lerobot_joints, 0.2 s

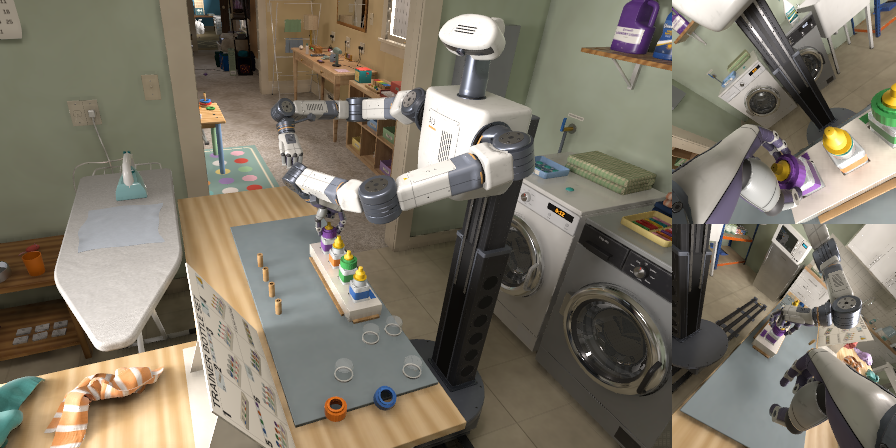R joints 33 71 -29 94 111 -88 -76, 450 -387 227, 0 1 -100, 0 100 1, 16, tips 15 25 124, 15 69 126, 6 43 74, -10 40 66, -22 39 59. L joints 70 -10 -90 58 106 -95 -110, 409 -129 125, 0 0 -100, 100 3 0, 44, tips 16 -15 124, 24 -74 125, 7 -75 125, -10 -42 56, -22 -41 51. Torso joints 830. Base. Camera 850 1026 866, -32 -80 -50, -94 35 4
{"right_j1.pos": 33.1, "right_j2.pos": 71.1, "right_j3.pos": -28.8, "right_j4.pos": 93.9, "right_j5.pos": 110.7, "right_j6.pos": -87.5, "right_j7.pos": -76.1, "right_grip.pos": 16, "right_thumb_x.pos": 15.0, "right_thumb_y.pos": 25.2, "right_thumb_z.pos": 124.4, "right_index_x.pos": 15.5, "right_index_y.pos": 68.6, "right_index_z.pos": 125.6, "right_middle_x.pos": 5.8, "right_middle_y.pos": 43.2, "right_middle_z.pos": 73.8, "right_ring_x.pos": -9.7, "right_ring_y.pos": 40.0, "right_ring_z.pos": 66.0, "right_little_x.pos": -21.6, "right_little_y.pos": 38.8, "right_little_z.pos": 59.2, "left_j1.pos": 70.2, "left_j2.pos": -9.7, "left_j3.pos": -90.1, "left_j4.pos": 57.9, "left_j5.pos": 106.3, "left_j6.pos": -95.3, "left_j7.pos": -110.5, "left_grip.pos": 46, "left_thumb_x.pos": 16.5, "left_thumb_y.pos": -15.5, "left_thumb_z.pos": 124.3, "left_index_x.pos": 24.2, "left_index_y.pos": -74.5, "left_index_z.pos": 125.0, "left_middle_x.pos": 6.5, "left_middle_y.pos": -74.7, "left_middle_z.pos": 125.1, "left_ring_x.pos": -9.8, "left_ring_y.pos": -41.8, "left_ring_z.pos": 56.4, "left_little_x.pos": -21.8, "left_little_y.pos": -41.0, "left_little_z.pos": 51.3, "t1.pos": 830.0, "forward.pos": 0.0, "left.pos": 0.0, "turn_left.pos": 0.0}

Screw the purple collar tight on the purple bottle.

{"right_j1.pos": 33.1, "right_j2.pos": 71.1, "right_j3.pos": -28.8, "right_j4.pos": 93.9, "right_j5.pos": 110.8, "right_j6.pos": -87.5, "right_j7.pos": -76.0, "right_grip.pos": 16, "right_thumb_x.pos": 15.1, "right_thumb_y.pos": 25.1, "right_thumb_z.pos": 124.4, "right_index_x.pos": 15.3, "right_index_y.pos": 68.3, "right_index_z.pos": 125.6, "right_middle_x.pos": 5.7, "right_middle_y.pos": 43.3, "right_middle_z.pos": 73.5, "right_ring_x.pos": -9.8, "right_ring_y.pos": 40.0, "right_ring_z.pos": 66.2, "right_little_x.pos": -21.3, "right_little_y.pos": 39.1, "right_little_z.pos": 58.4, "left_j1.pos": 70.3, "left_j2.pos": -10.5, "left_j3.pos": -90.5, "left_j4.pos": 57.0, "left_j5.pos": 106.1, "left_j6.pos": -96.3, "left_j7.pos": -111.7, "left_grip.pos": 53, "left_thumb_x.pos": 15.5, "left_thumb_y.pos": -11.5, "left_thumb_z.pos": 124.3, "left_index_x.pos": 24.2, "left_index_y.pos": -78.5, "left_index_z.pos": 125.0, "left_middle_x.pos": 6.6, "left_middle_y.pos": -78.7, "left_middle_z.pos": 125.1, "left_ring_x.pos": -10.3, "left_ring_y.pos": -41.6, "left_ring_z.pos": 56.7, "left_little_x.pos": -21.0, "left_little_y.pos": -40.5, "left_little_z.pos": 51.7, "t1.pos": 829.9, "forward.pos": 0.0, "left.pos": 0.0, "turn_left.pos": 0.0}
